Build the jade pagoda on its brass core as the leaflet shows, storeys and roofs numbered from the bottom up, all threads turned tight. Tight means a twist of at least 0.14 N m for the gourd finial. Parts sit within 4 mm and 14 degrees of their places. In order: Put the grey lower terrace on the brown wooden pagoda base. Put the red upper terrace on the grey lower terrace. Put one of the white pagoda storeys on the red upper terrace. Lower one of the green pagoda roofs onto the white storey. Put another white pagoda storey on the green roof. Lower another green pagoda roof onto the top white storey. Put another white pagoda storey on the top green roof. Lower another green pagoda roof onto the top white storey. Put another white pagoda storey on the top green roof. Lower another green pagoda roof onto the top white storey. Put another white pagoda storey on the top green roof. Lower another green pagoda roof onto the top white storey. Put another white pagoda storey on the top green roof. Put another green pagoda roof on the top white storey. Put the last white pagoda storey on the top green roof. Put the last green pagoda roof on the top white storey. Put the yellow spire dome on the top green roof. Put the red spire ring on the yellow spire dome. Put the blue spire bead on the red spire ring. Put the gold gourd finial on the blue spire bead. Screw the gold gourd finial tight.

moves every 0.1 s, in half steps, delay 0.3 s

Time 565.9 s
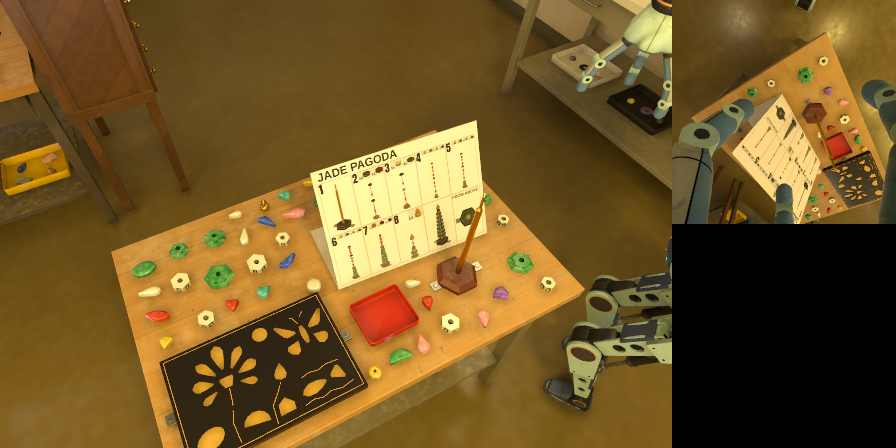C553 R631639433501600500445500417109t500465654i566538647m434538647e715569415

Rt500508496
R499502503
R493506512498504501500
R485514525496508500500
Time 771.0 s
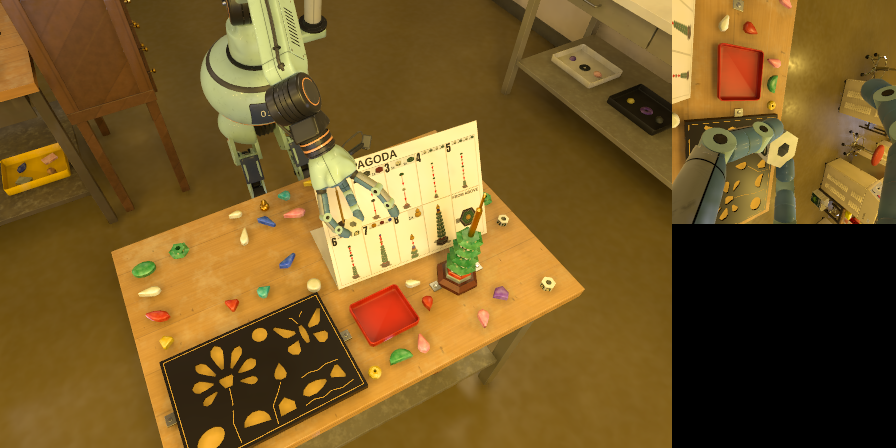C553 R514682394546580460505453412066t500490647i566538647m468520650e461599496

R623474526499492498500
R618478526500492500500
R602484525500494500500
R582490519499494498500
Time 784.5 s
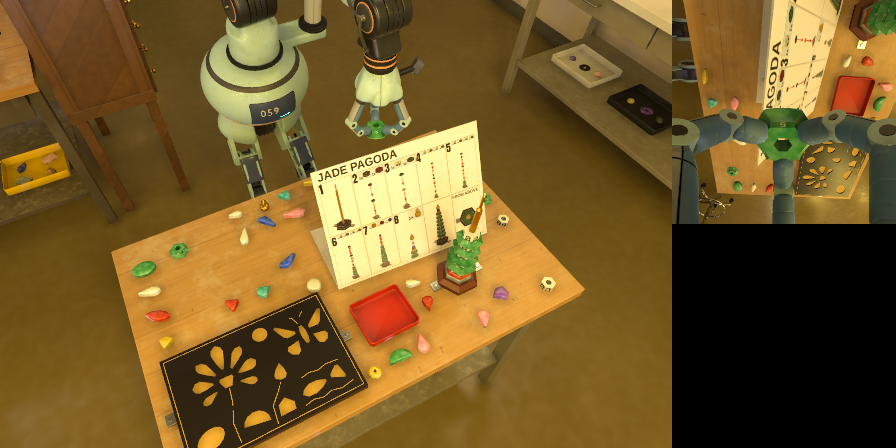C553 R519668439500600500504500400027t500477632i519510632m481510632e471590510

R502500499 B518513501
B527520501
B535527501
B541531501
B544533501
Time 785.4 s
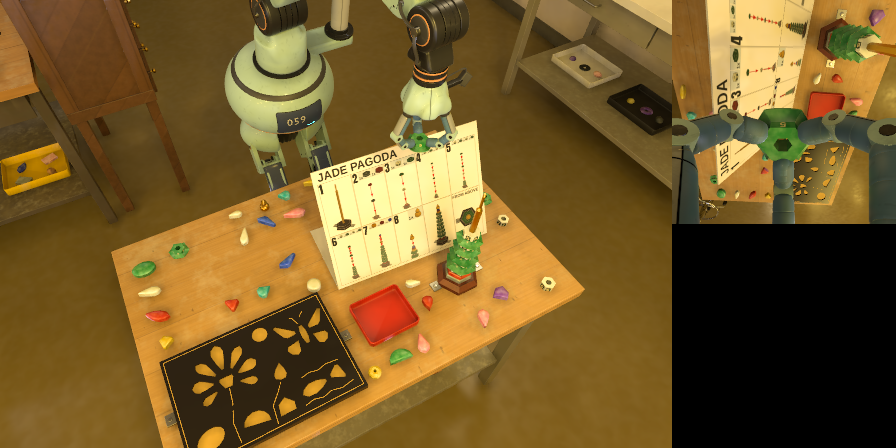C553 R543668428500600500505500400027t500477632i519510632m481510632e495590499

B525519500
B517512500
B507505500
hold
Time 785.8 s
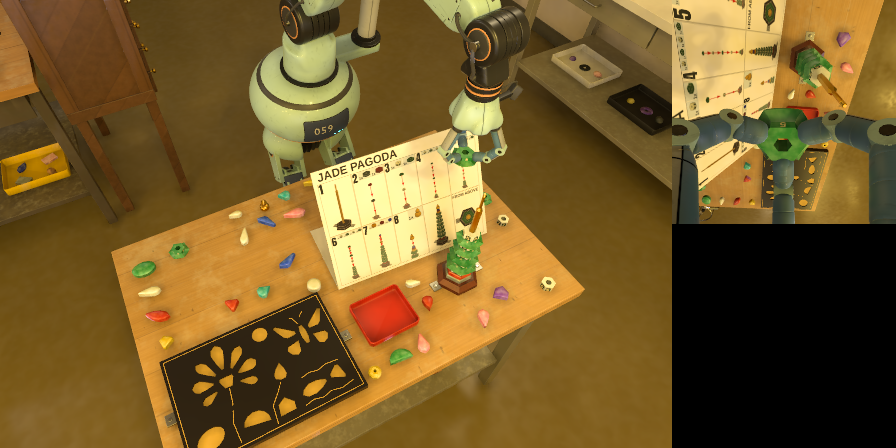C553 R563668419500600500505500400027t500477632i519510632m481510632e514590490

hold
hold
hold
hold
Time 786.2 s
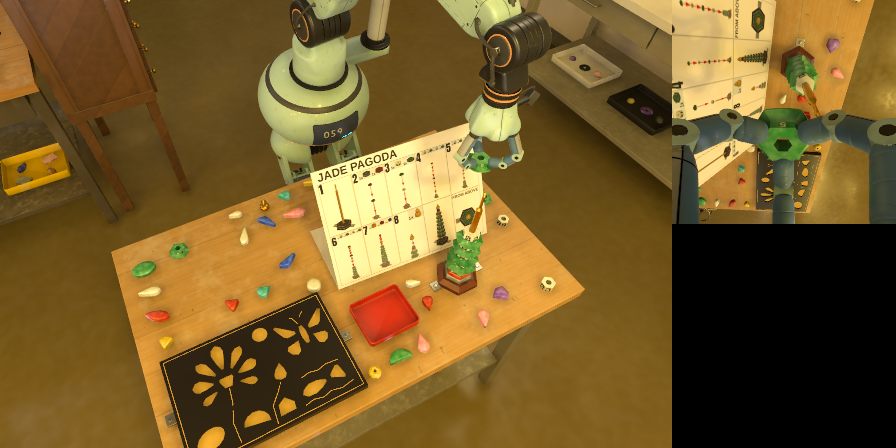C553 R568668416500600500505500400027t500477632i519510632m481510632e519590487

hold
hold
R496506486500502500500
R493514470500506500500
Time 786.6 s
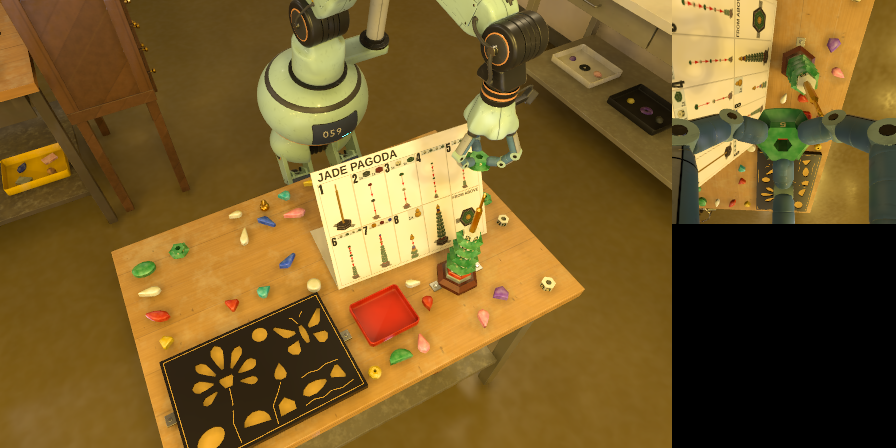C553 R567668416500600500505500400027t500477632i519510632m481510632e519590488

R488520457500510500500
R485522450500512500500
R489520454500510500500
R498514468500506500500i495496497
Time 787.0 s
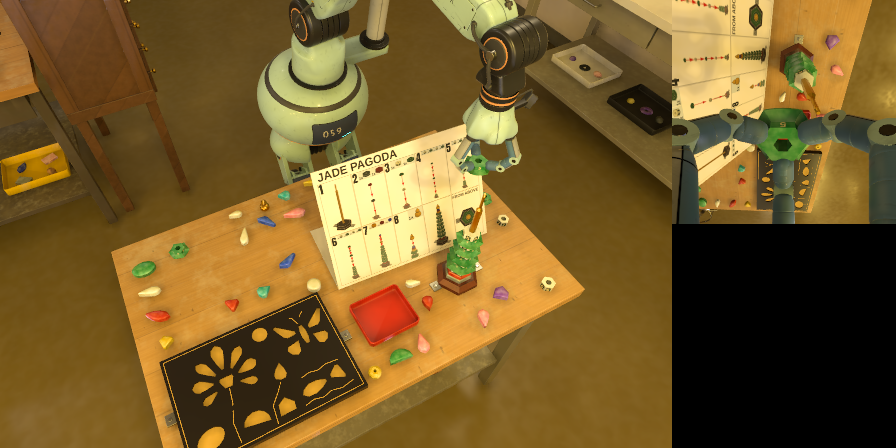C553 R567669413500600500503500400027t500477632i519510632m481510632e519592485

R501506484
R500500496499502498500
hold
hold
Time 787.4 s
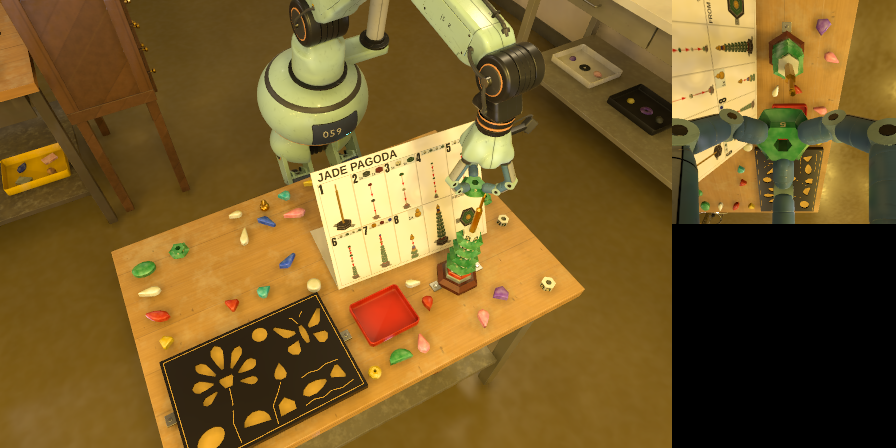C553 R565673404500600500496500400027t500477632i519510632m481510632e521599478

R510504502
R520506506502500499500
R527510510504502498500
R527512510504502498500
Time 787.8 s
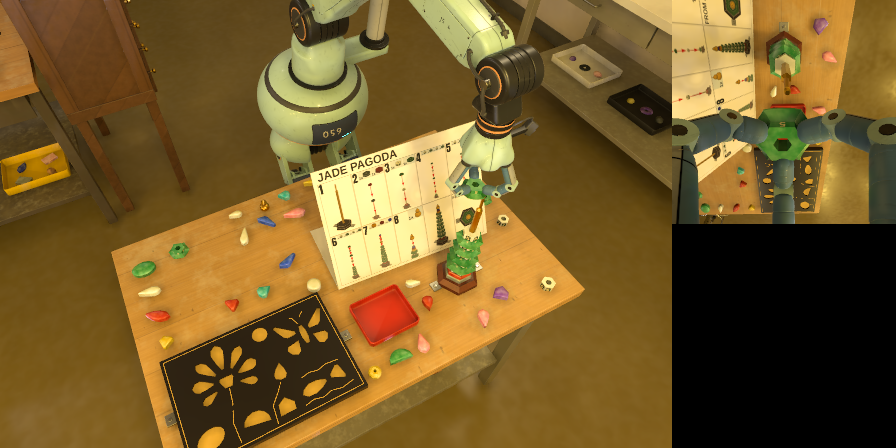C553 R565673403501600500495500400028t500477632i519509632m481510632e521599478

R521514508502502499500i494497496m505496497
R513516505502502499500
R505518502
R502520499
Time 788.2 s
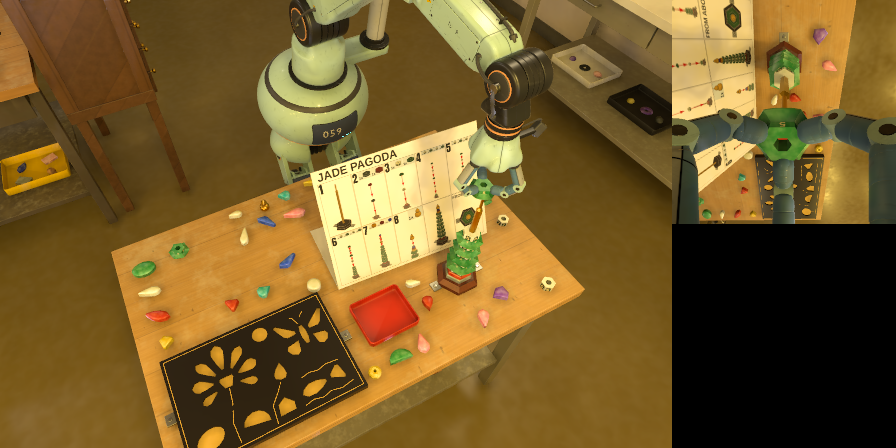C553 R570675405501600502494502400028t500477632i519509632m481510632e523601477

R500524500
R500528500
R500534500
R499536498
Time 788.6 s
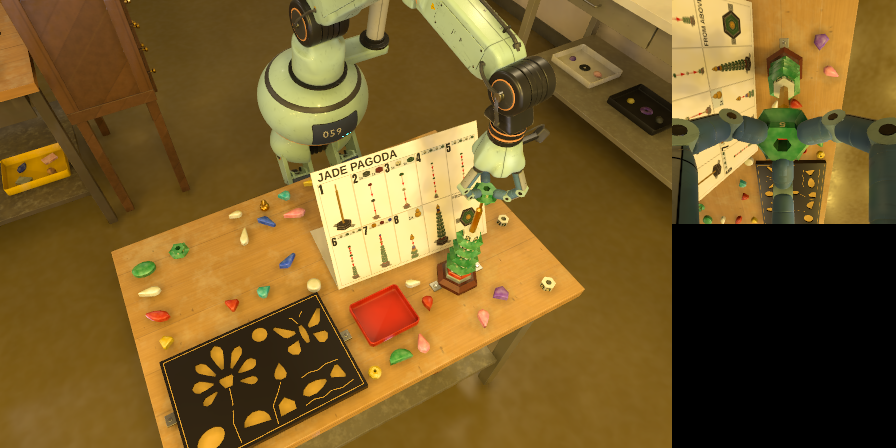C553 R572679406502600503493503400027t500477632i519509631m481510632e524603476

R499532498
R500526500
R500520500
R500512500
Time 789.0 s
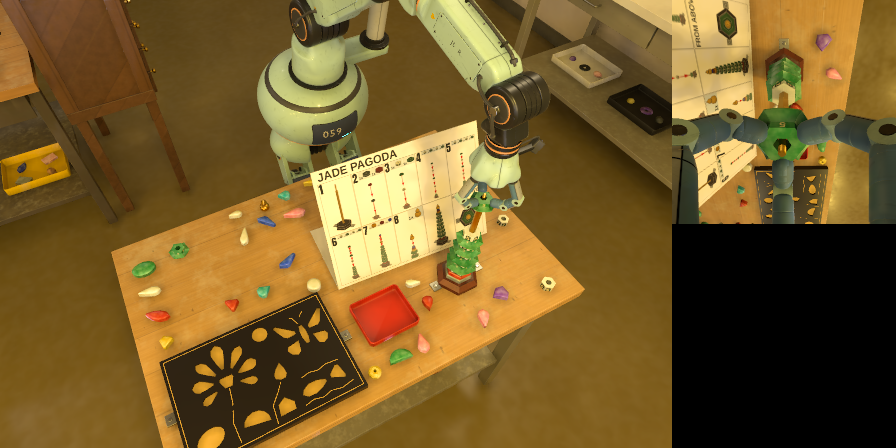C553 R572687406502600503493503400027t500477632i519509631m481510632e525604475

R500506500
hold
hold
Rt500502500i497499499m503498499
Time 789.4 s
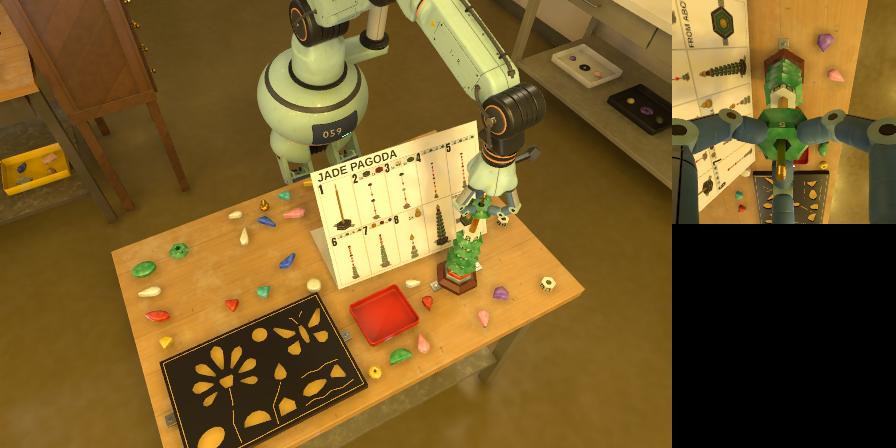C553 R572691406502600503493503400027t500477632i518509631m481510632e525605475

R500498500t500501500i499500500m501500500
R500490500t500498500i502501500m498501500
R500482500498502501500t500496500i504502500m496502500
R502482504491510504500t500491501i510506502m490506502
R504488509481520507500t500488508i514509511m486509511
R506498513476526509500t500485512i511507510m489507510
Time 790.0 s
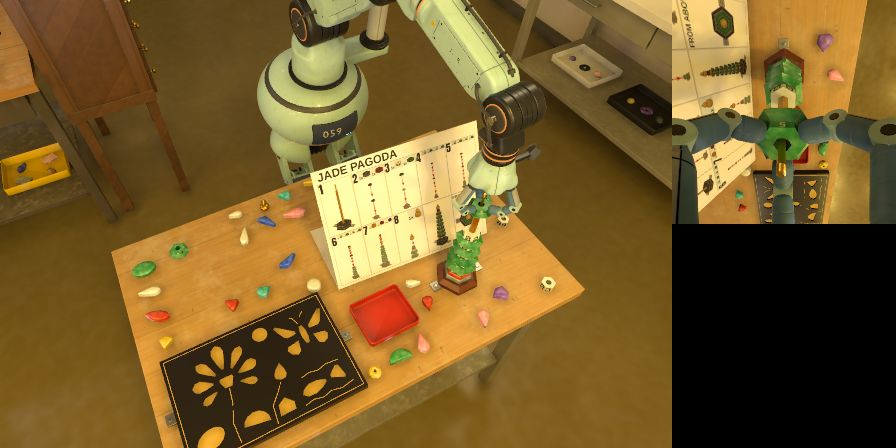C553 R572690406502600503493503400031t500475632i520510632m480510632e525605475

R506502513474528510500i508506509m492506509
R507504510474526510500i505503505m496503505
R506506508475526507500t500496503m498502503
R504506509475526507500t500500501m499501501
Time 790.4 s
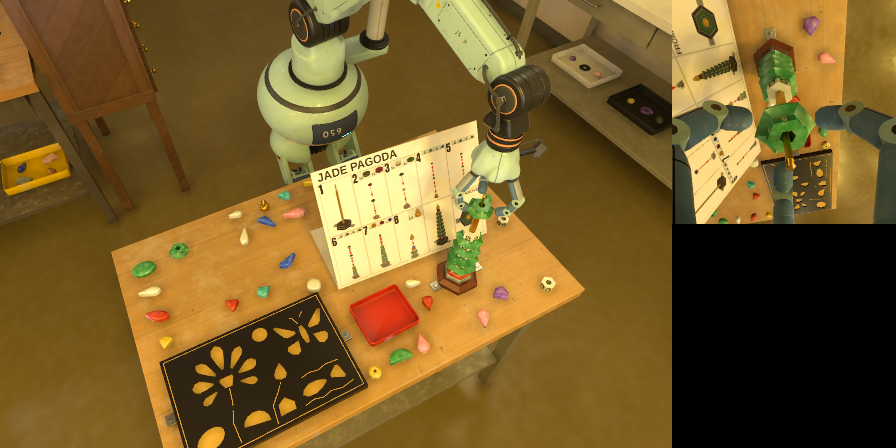C553 R572688407495599489478488403061t500461642i533519641m466519642e526600480

R504506509474526510500t500502499
R507504506474526510500t500501499
R506508499477524508500
R502520499485516505500t500499500
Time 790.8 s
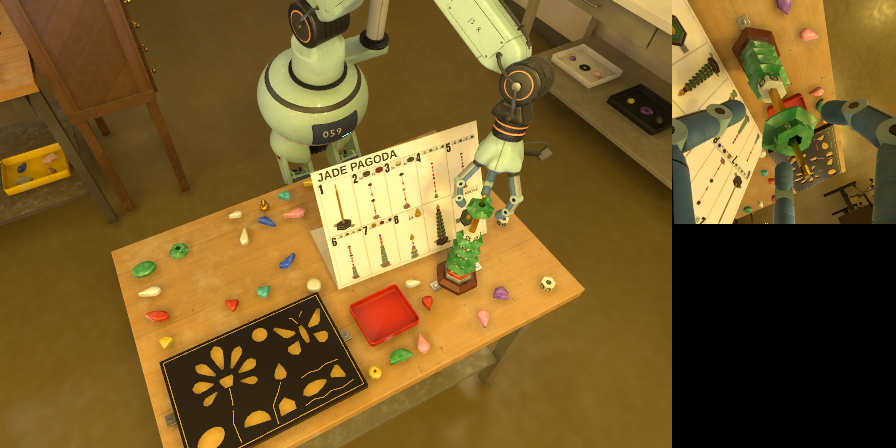C553 R573689409485595472461468414070t500457646i537521645m463521645e528596486

R500530500
R500530500
R500526500
hold
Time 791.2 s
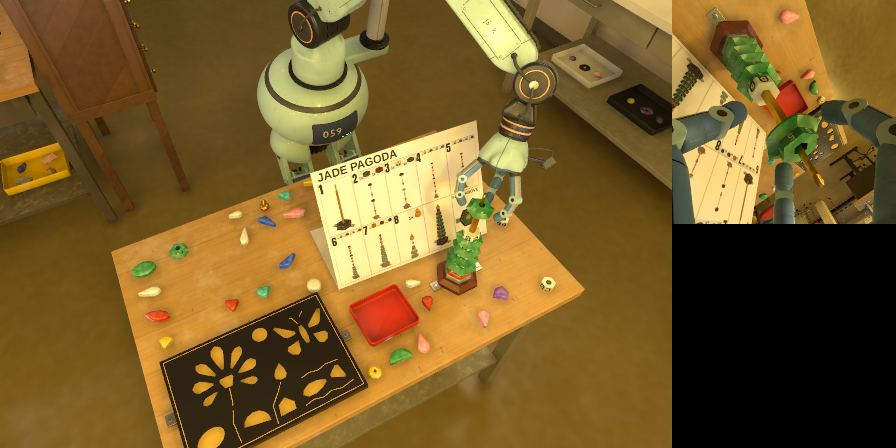C553 R573692409476589462452455425069t500458645i537521645m463521645e532598487

R500504500
hold
hold
Rt500503496i495497493m505497493
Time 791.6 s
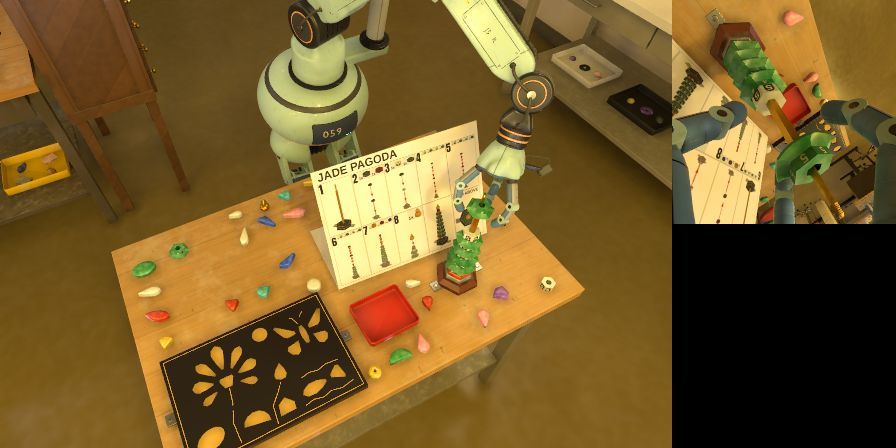C553 R573696409476589461452454425069t500458645i537521645m463521645e533600486

Rt500509493i489494488m510494488
Rt500512489i491495491m508495491
Rt500508496i498499500m502499500
Rt500503499i497498501m504498501
Rt500502500i494497499m506497499
Rt500502499
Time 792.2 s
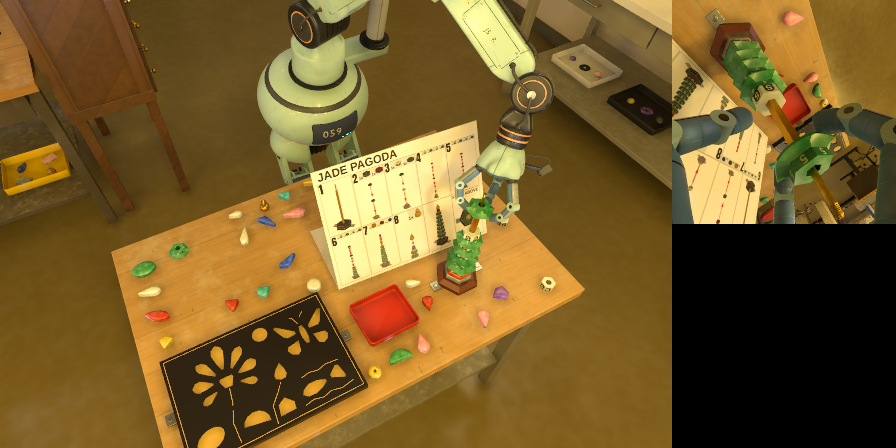C553 R573696409476589461452454425054t500464640i529517637m471517637e533600486

Rt500502497i495497496m505497496
Rt500503497i493496493m507496493
Rt500498499i503502497m497502498
Rt500498499i505504498m495503499
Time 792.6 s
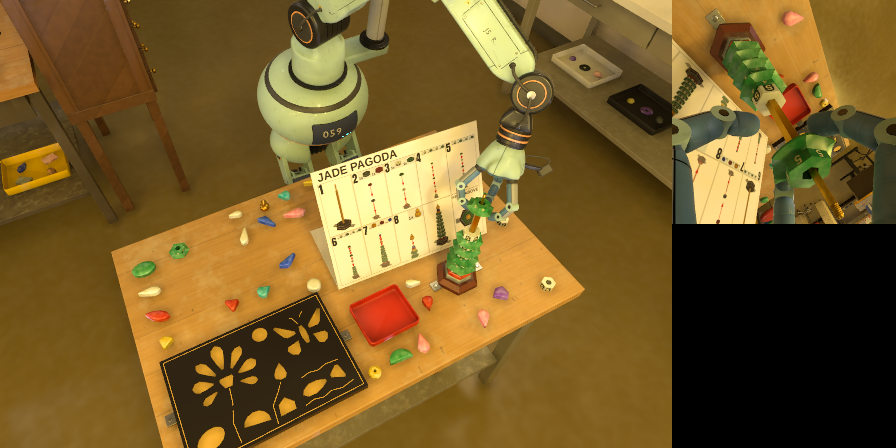C553 R573696409476589461452454425043t500470636i525514636m475514636e533600486

Rt500498499i507505501
Ri503502501m497502501
hold
R500498500500502500500
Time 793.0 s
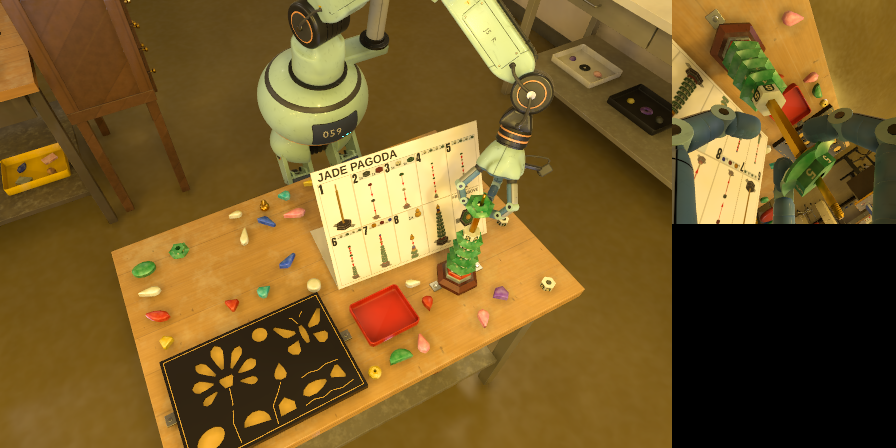C553 R573696409476589461452454425040t500470634i524513632m477513632e533600486

R502500499500516500500i499500500
R503500496500530500500
R505500496500536500500
R505500496500538500500
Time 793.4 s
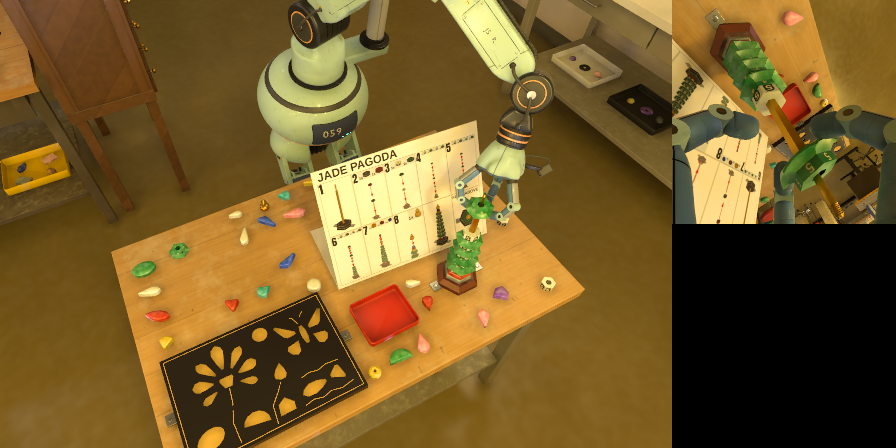C553 R573696409476589462451454425045t500470633i527515633m473515633e533600486

R505502496502538499500
R503504496500536500500
R503506496500532500500
R503510496500526500500
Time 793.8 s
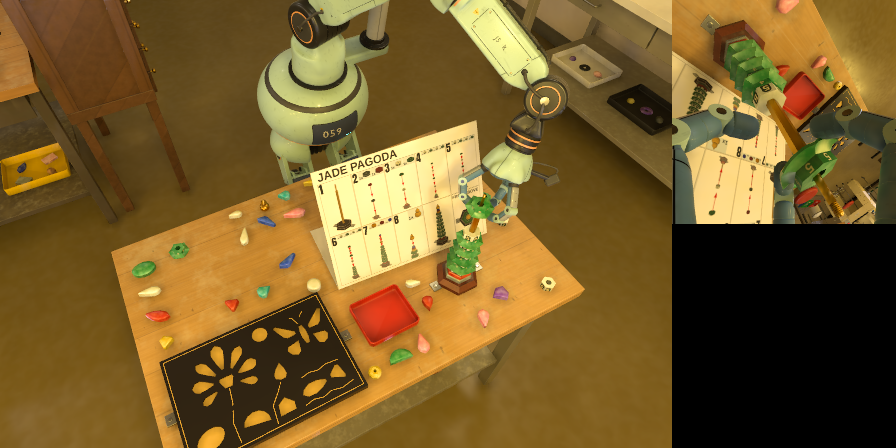C553 R574696408467589469434455440045t500470633i527515633m473515633e537606483

R501516497500514500500i499499500
R499522498
R500530500
R500540500500500500500
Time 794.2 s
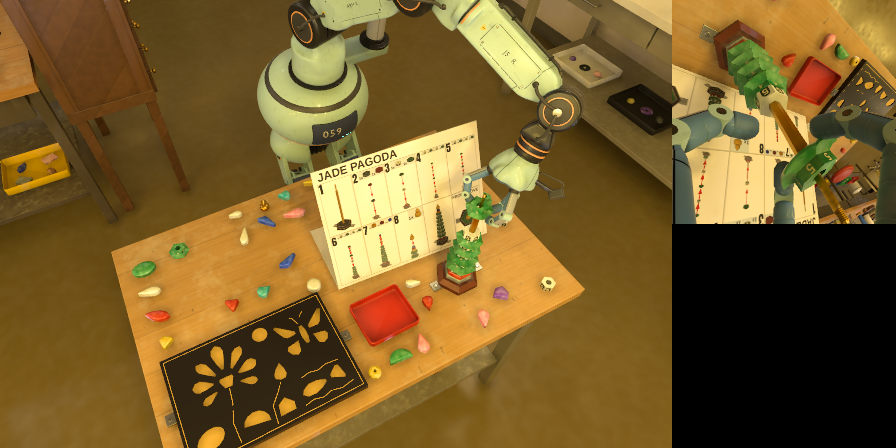C553 R575697408461589478422455458045t500470633i527515633m473515633e541613479

R500546500i500501500
R500550500
R500546500
R500538500
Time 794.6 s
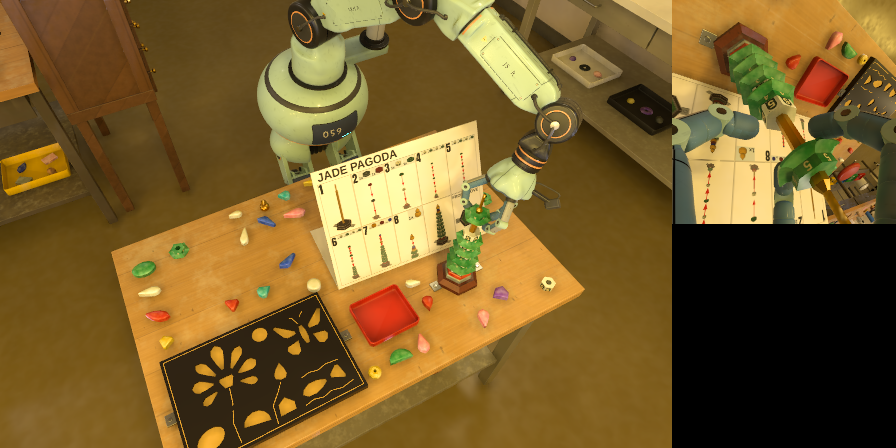C553 R575704407460589479421455459044t500470633i526515633m473515633e542616478

R500526500500500500500
R500518500
R507508501
R514502507
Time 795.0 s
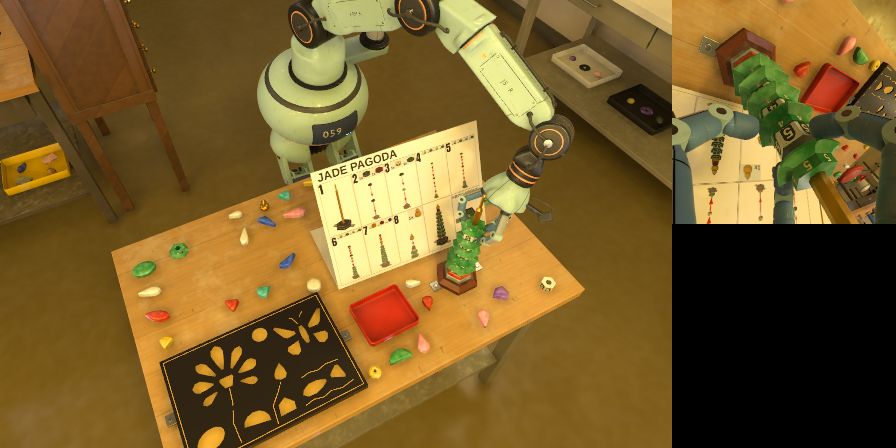C553 R575714407460589479421455459045t500470633i526515633m473515633e544621476

R520498510
R524494513
R527486514
R530478517
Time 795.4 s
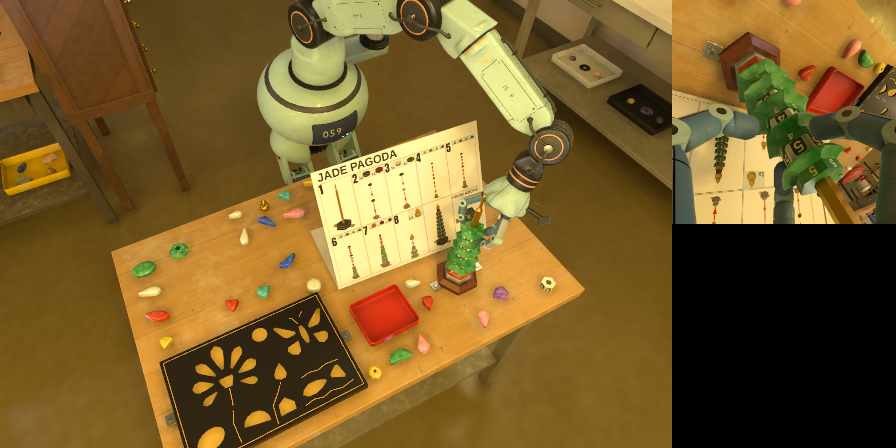C553 R576716408460589479421455459045t500470633i526515633m473515633e545623476

R530472517
R529470515
R518480509
R505492502
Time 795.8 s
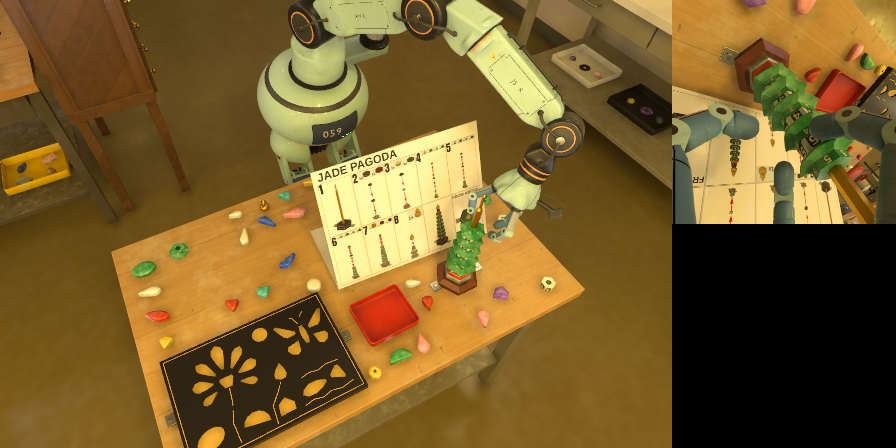C553 R582713411460589479421455459045t500470633i526515633m473515633e547623478

hold
hold
R511494506497496499500t500497501i505502504m496502504
R525490510495490498500t500493509i511506512m490506512
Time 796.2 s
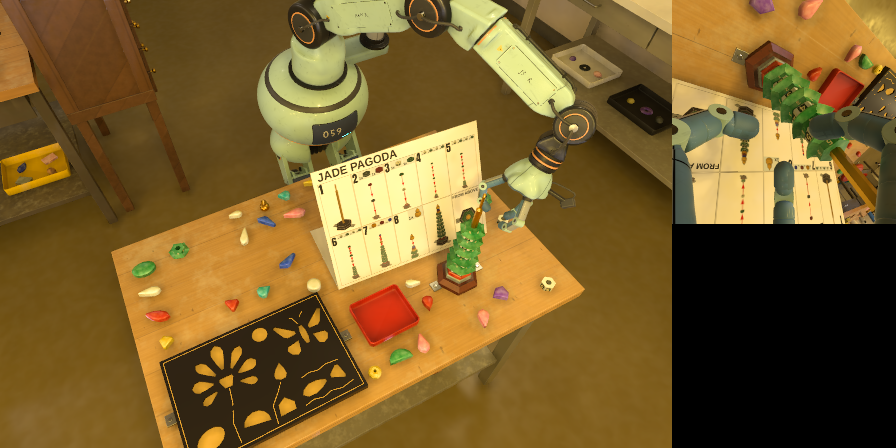C553 R586709413460589479421455459045t500470633i526515633m473515633e549623479

R541498512492484497500t500473514i520511512m481511512
R555512509489478496500
R568538508486468493500i514508504m486508504
R577560504481458489500t500493501
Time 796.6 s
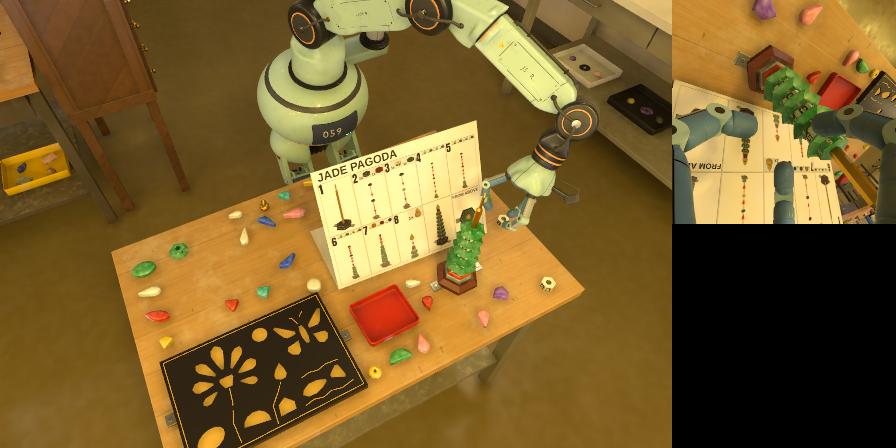C553 R588708414461589476422455457053t500467635i530518637m470518637e549622481

R577574499480450485500t500498499
R574580492481446483500t500499499
R572586488482446480500
R569584487483450479500
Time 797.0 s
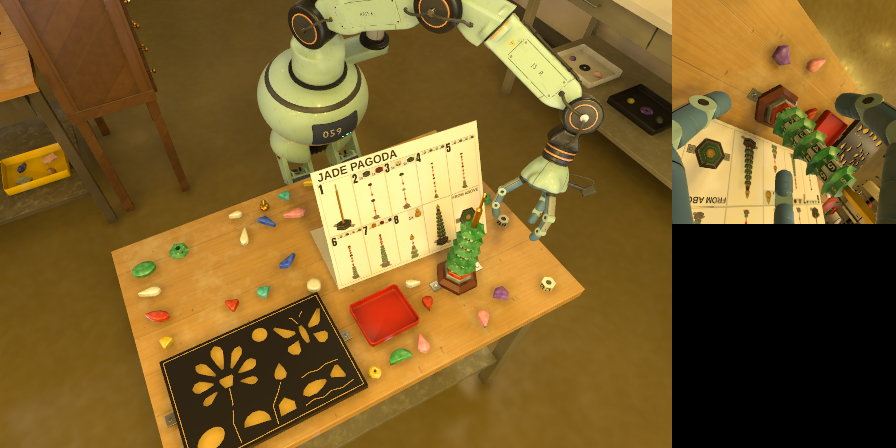C553 R603715415473587459431453445097t500443647i549528646m451528647e554624485

R562572486489458481500
R550558483493468486500
R534540484495478489500
R523524487497488493500
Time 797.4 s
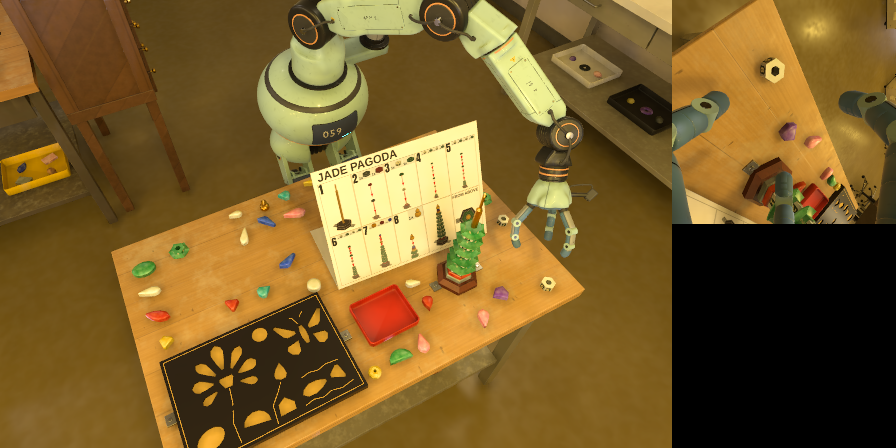C553 R619733413503582444449453428100t500442646i550529647m450529647e557630485

R512510492498494496500
hold
hold
hold
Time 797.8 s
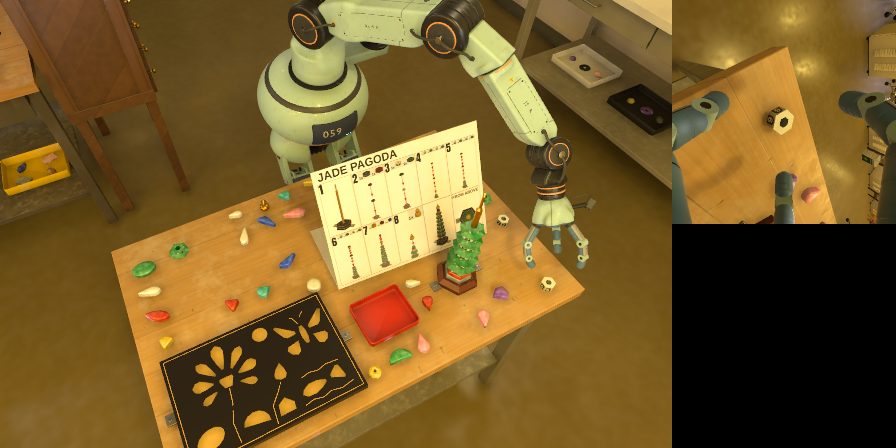C553 R628742410519580443458454422100t500442646i550529647m450529647e559638483

Rt500520500i507504500m510494499
Rt500512503
Rt500510504i507504500m508495500
Rt500509503i506503500
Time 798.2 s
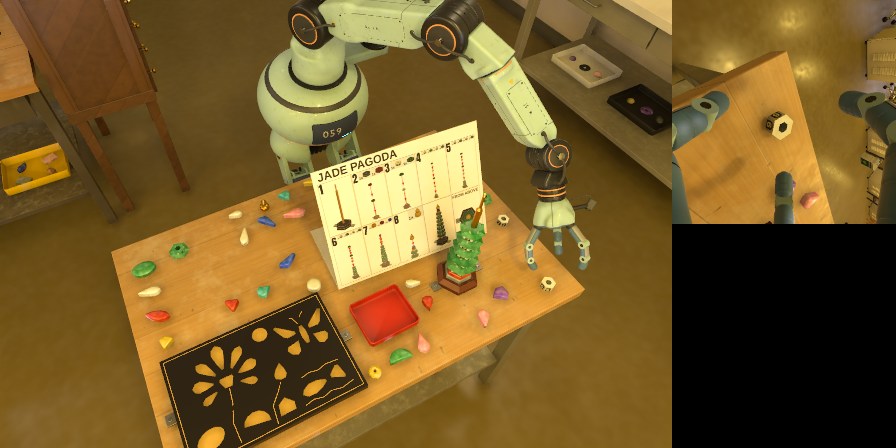C553 R628742410520579443459454421100t500442646i550529647m450529647e559638483

Rt500513501i505503500
Rt500516500i505503500
Rt500516499i505503500
Rt500516499i505503500
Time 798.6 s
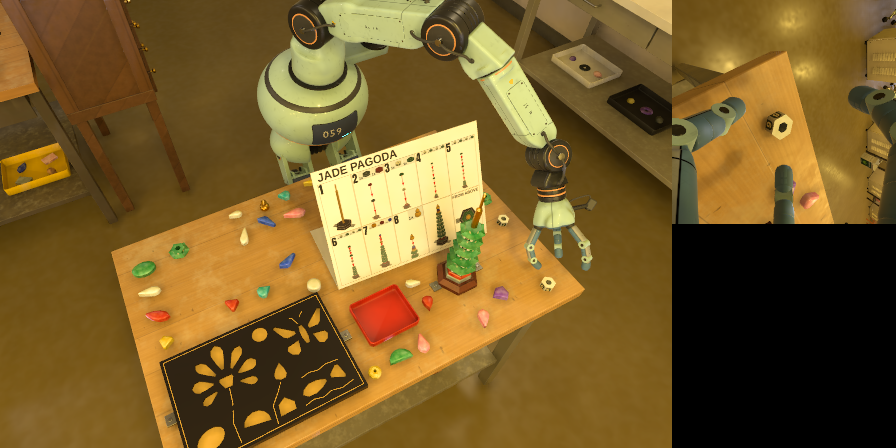C553 R628742410520579443459454421089t500456650i558533647m459523647e559638483

Rt500516497
Rt500514497
hold
hold
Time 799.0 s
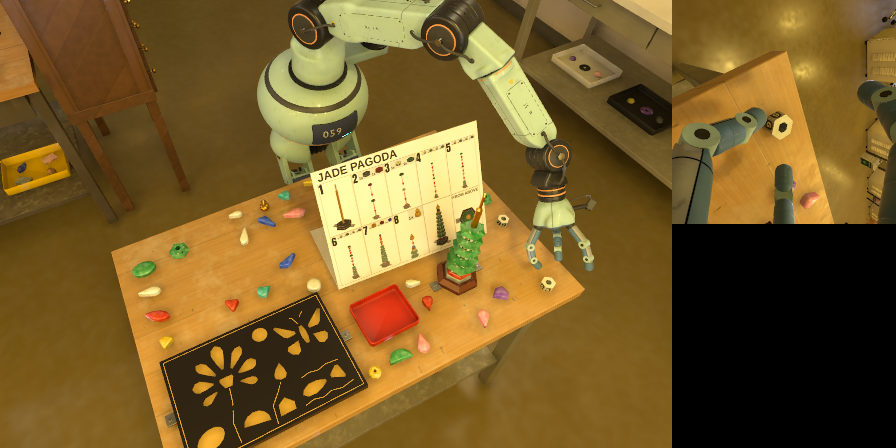C553 R628742410520579443459454421081t500476650i565537647m459523647e559638483

R500514491500498500500
R500526480
R500532476
R501528478499498498500
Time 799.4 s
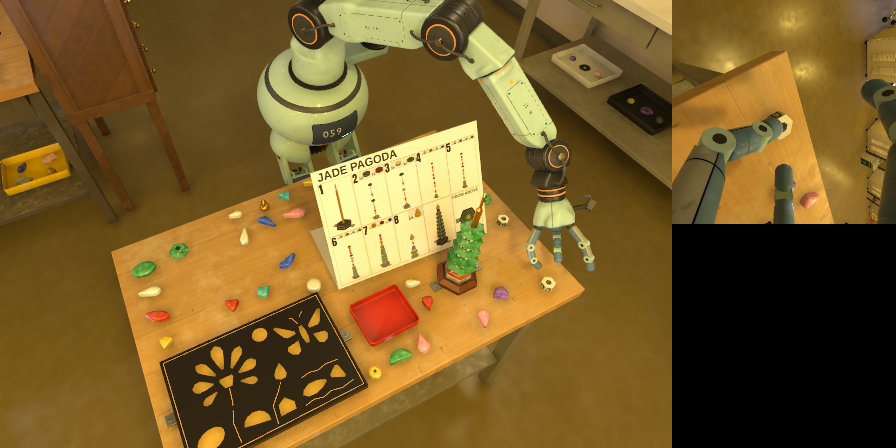C553 R628742410520579443459454421073t500490647i566538647m459523647e559638483

R503524483
R504520485
R503516488
R500512491
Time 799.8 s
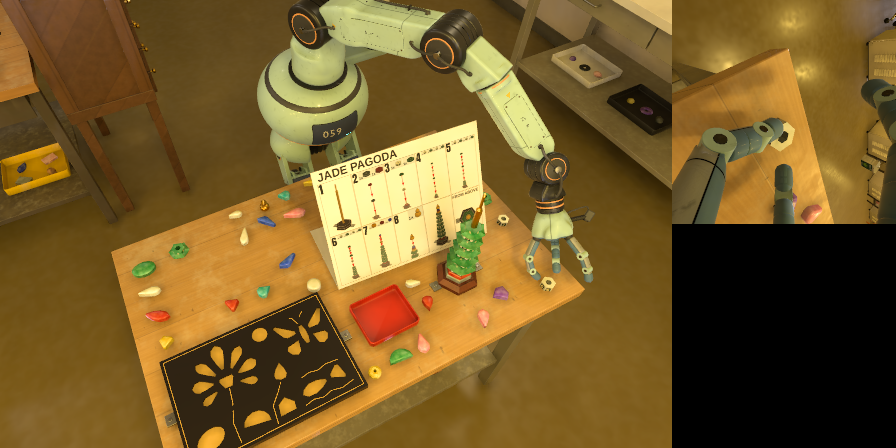C553 R629748405521579443460454421073t500490647i566538647m459523647e559645480

R501508493
R502506495
R500504496
hold
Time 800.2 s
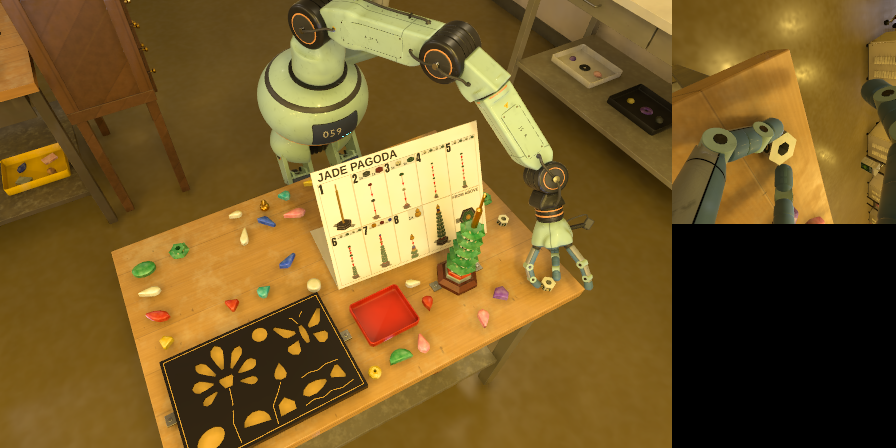C553 R629752403521579443460454421073t500490647i566538647m459523647e559650479

hold
hold
Rm511494501
Rm508495502
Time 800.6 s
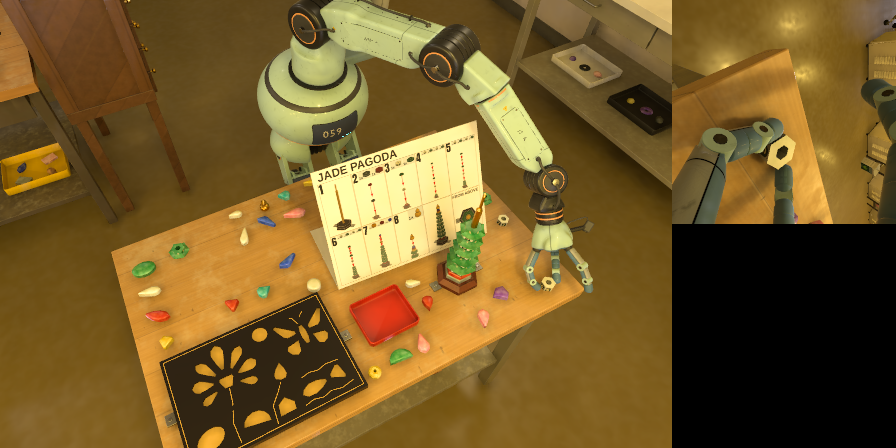C553 R629753402522579443460454421073t500490647i566538647m459523647e559652479

Rm509495502
Rm510495500
Rm511494499
Rm512493498
Rm512492497
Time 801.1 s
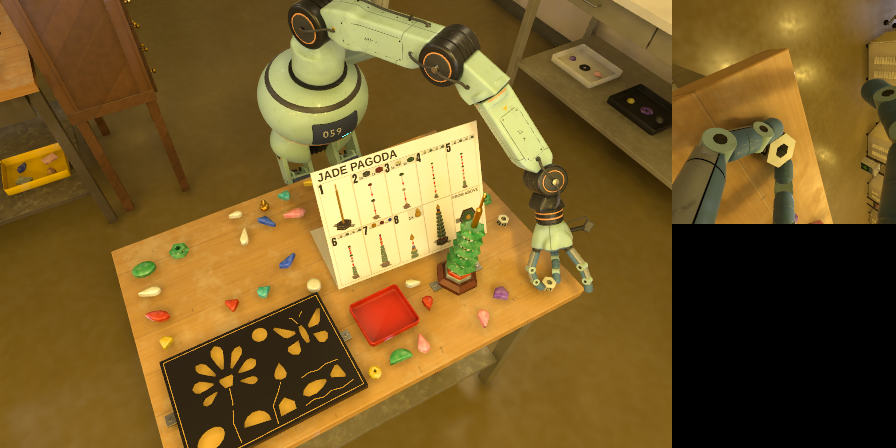C553 R629753402522579443460454421067t500490647i566538647m467519649e559652479

Rt500502499
Rt500503498m511492497
Rt500505497
Rt500507496
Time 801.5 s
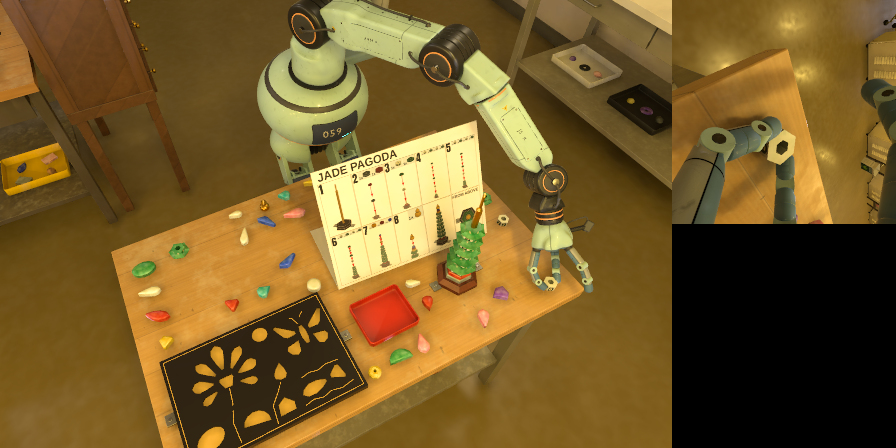C553 R629753402522579443460454421065t500488647i566538647m472518649e559651479

hold
hold
R500496500
R500492500
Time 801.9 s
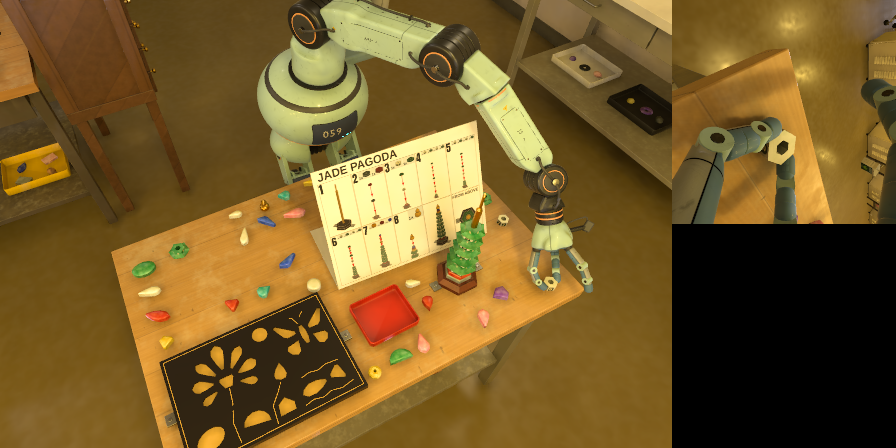C553 R629753402522579443460454421064t500489646i566538647m472518649e559652479

R500486500
R500482500
R500470500
R498458501
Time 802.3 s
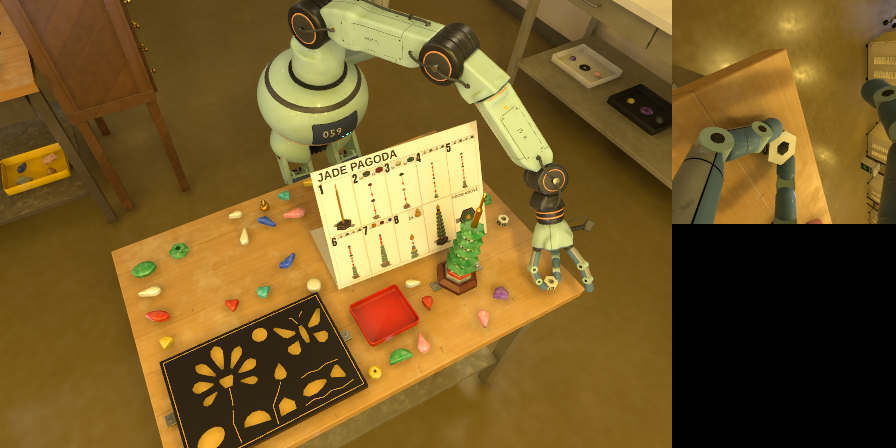C553 R629752402522579443460454421064t500490646i566538647m472518649e559651479

R494438501501496502500
R488420499501490502500
R479398497500484500500
R465382496500482500500
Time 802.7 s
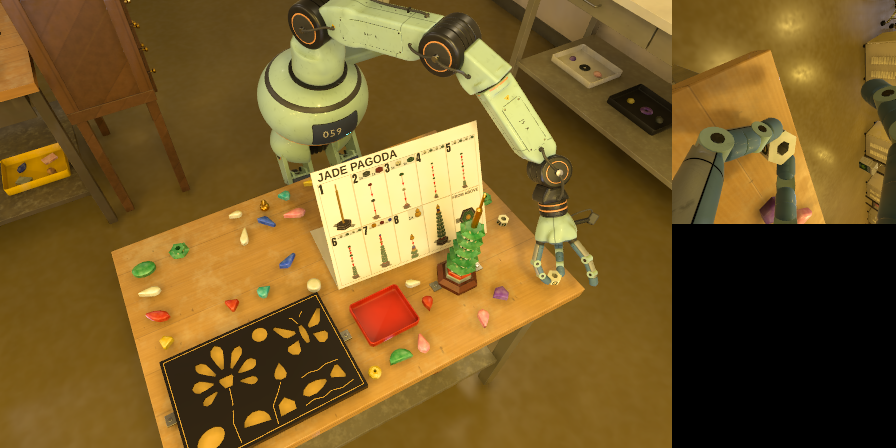C553 R629744402522579443460454421064t500490646i566538647m472518649e558645479

R454374495501478502500
R446378494501476502500
R442378494502476499500
R436386495503476501500
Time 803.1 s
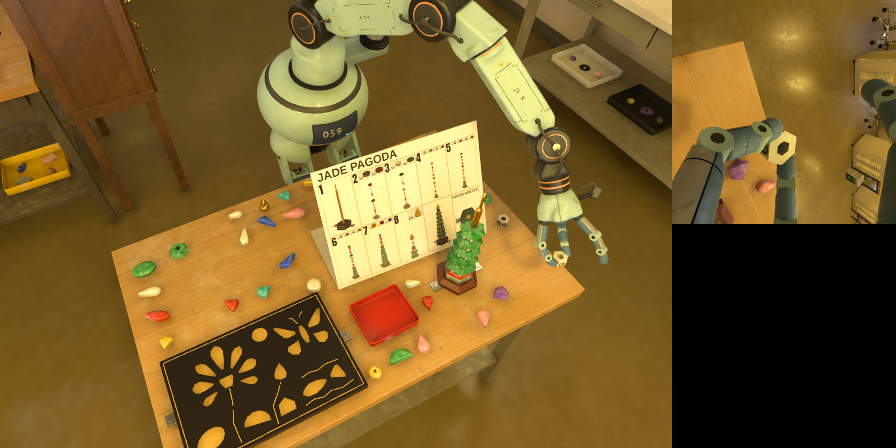C553 R624721401528579445470453417064t500490646i566538647m472518649e551626480

R431392495501476502500
R427398495501476502500
R415402494500474500500
R403408497502474499500
